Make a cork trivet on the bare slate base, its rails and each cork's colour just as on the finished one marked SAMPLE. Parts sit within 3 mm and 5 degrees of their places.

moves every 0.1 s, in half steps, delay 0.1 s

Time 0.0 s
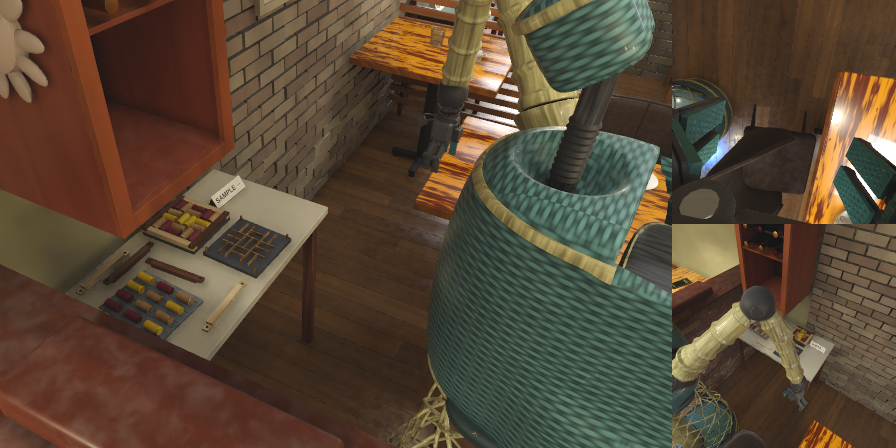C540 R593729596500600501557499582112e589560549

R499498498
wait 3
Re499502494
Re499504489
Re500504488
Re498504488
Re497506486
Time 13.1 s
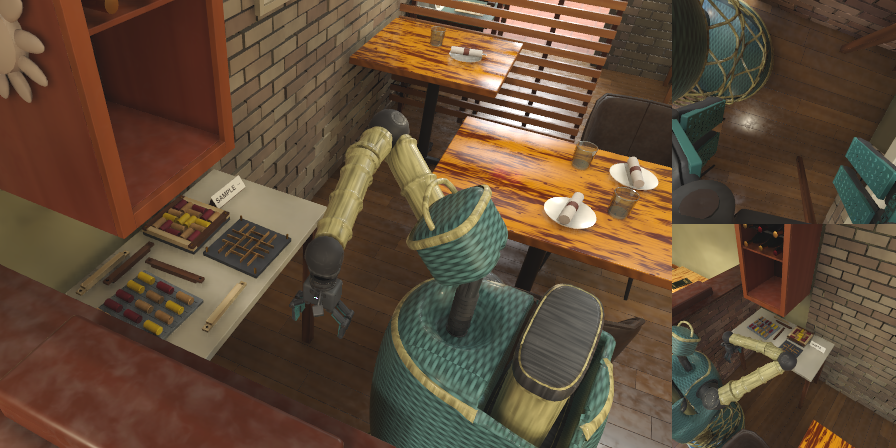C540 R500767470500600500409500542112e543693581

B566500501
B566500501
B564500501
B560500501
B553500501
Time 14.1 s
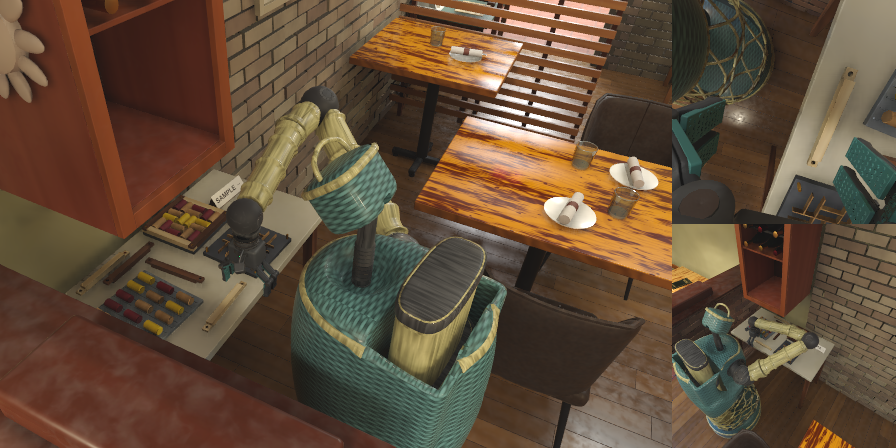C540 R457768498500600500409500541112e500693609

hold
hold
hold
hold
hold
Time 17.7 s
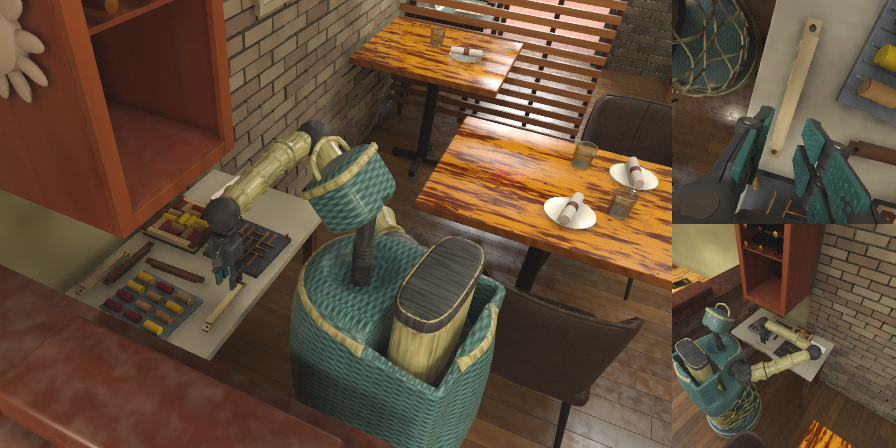C540 R441780514500600500409500542032e496728621

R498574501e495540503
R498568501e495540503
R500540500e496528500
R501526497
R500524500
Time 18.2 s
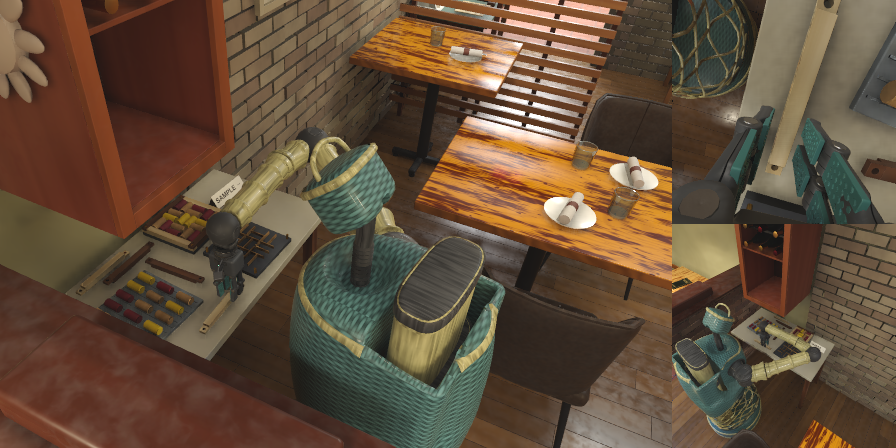C540 R440793514500600500409500542032e495735621

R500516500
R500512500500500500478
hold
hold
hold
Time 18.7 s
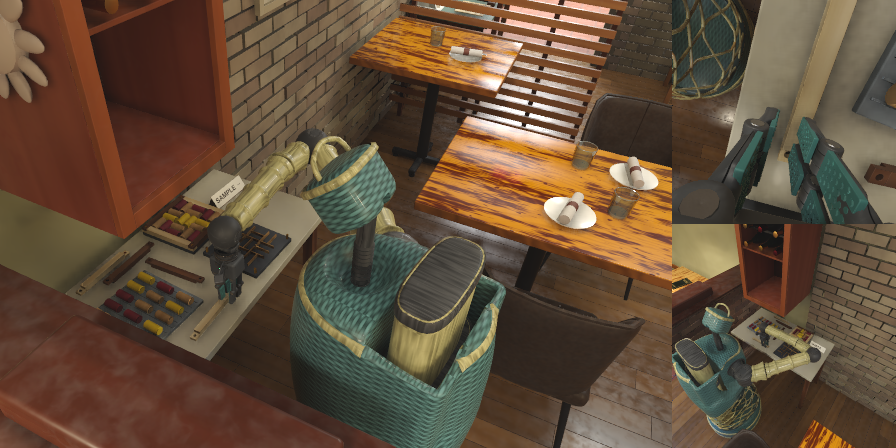C540 R440795514499600500409499542011e496736622

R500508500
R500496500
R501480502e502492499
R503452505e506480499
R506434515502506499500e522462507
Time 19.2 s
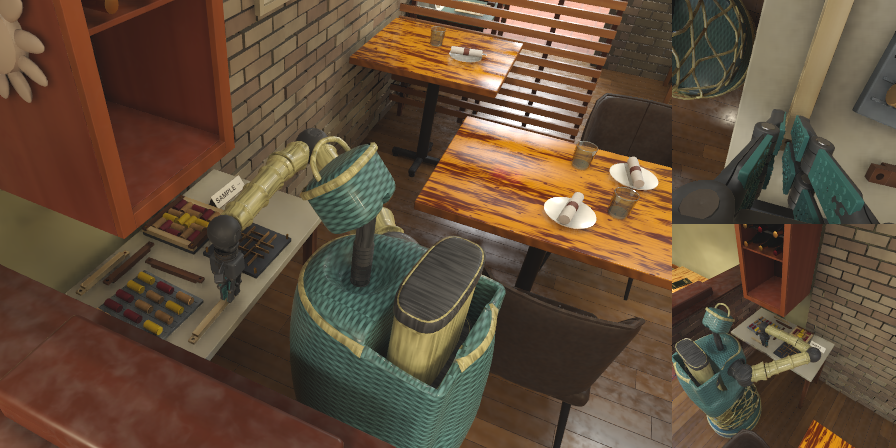C540 R440794515499600500409500542010e496736622

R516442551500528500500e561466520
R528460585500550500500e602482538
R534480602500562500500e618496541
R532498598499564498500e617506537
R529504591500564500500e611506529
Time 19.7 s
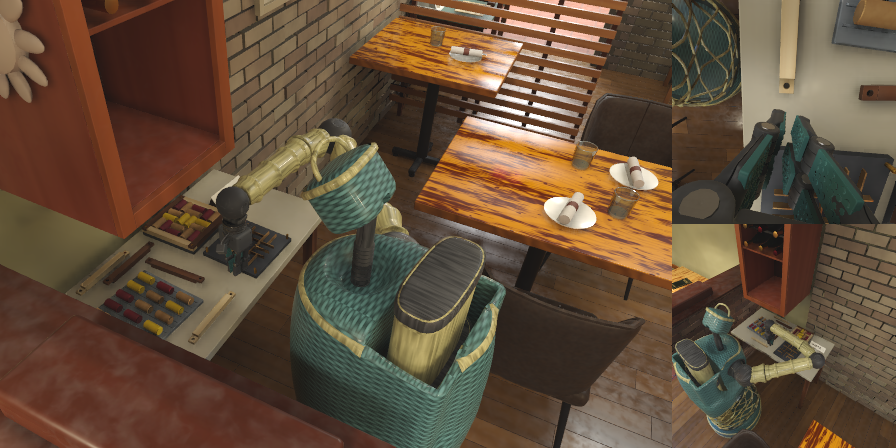C540 R446781531499600500427499569010e516730629

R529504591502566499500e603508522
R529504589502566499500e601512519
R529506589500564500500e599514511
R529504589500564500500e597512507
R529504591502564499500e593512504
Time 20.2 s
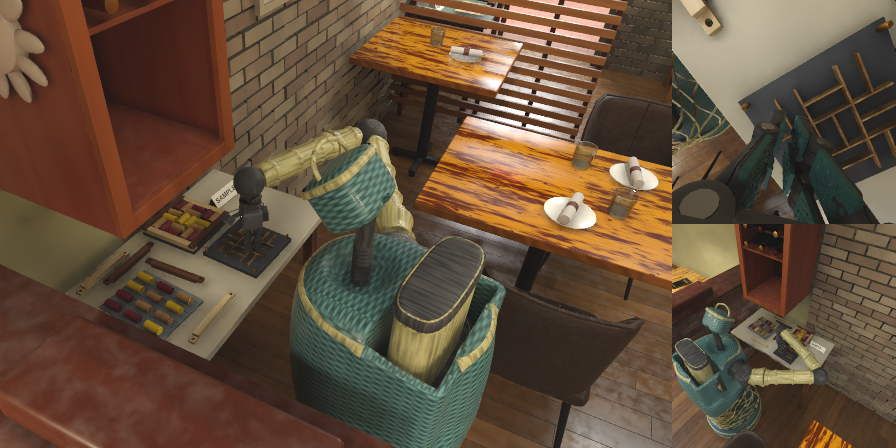C540 R454783556500600499480500598010e545733634

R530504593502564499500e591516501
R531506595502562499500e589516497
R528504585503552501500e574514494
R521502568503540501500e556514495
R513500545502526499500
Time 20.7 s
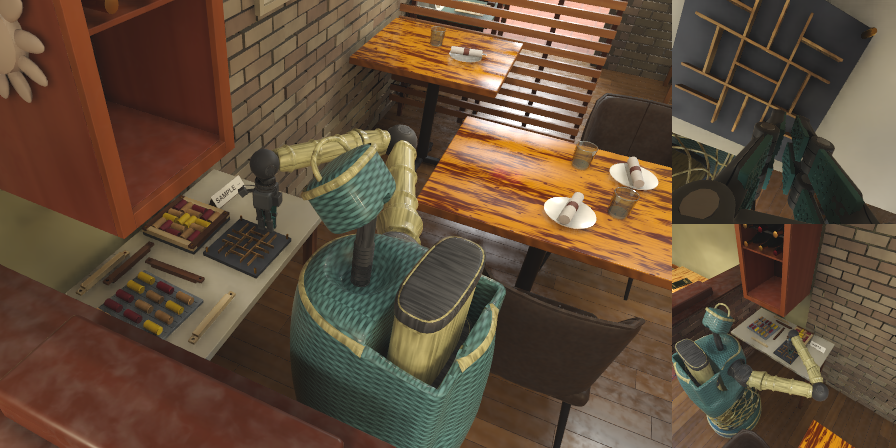C540 R462784581500600500536500593010e569737634

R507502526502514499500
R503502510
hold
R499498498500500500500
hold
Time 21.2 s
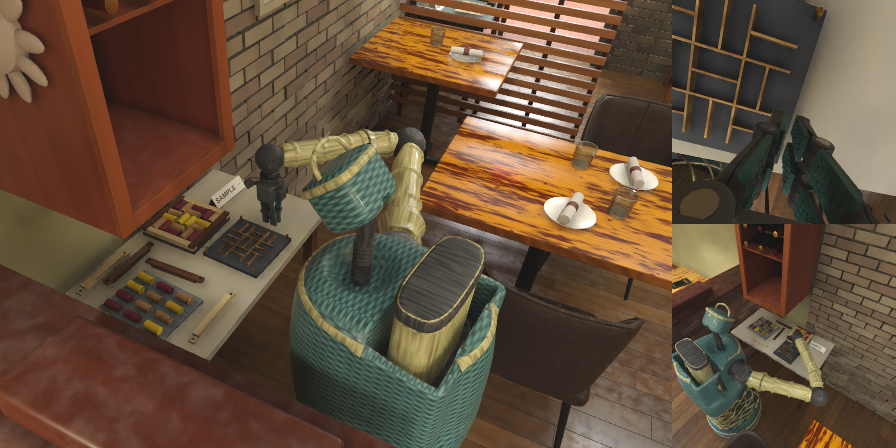C540 R464784588500600500548500587010e575738634

R498500496500500500522
R495500487500494500500
R490500473500488500500
R484500454500480500500
R477500435500470500500
R469500417500456500500e420488504
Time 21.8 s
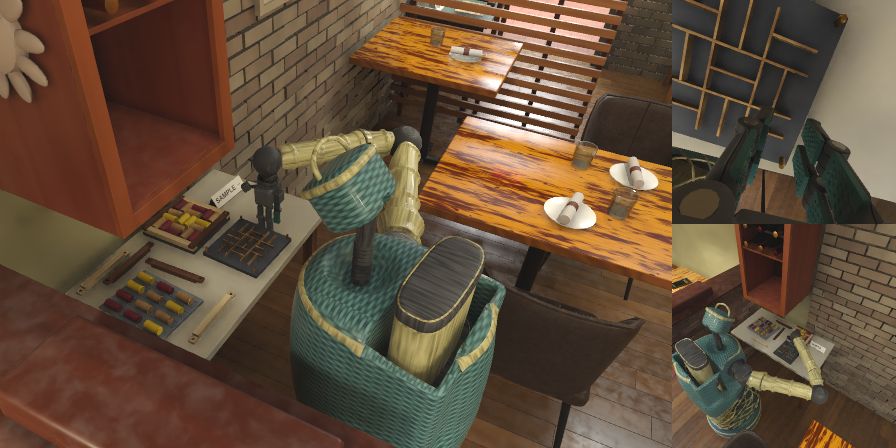C540 R462785582500600500541500591032e570737634

R465502401500446500500e404490504
R463502397500442500500e395488499
R464500399500442500500e393488496
R466502403499440498500e393490491
R465502405497440499500e395490486
